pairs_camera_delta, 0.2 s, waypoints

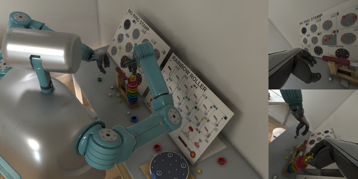R -4 -84 1395, -1 69 73, -24 -71 67, 6, tips 15 37 124, 25 59 125, 6 58 124. L -147 -107 1549, 29 71 64, -20 70 -68, 32, tips 15 -23 124, 24 -71 125, 6 -70 125. Base. Camera 1975, 1 -69 -72

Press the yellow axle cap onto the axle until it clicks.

R: position x=+0 y=+5 z=+2 grip=-6 thumb thumb_x=+2 thumb_y=+16 thumb_z=-6 index index_x=-2 index_y=-9 index_z=-4 middle middle_x=+0 middle_y=-7 middle_z=-3 | L: position x=+0 y=+0 z=+0 rotation rx=+0.1 ry=-0.1 rz=-0.1 grip=-1 thumb thumb_x=+0 thumb_y=+0 thumb_z=+0 index index_x=+0 index_y=+0 index_z=+0 middle middle_x=+0 middle_y=+0 middle_z=+0 | base forward=+0 left=+0 turn_left=+0.0
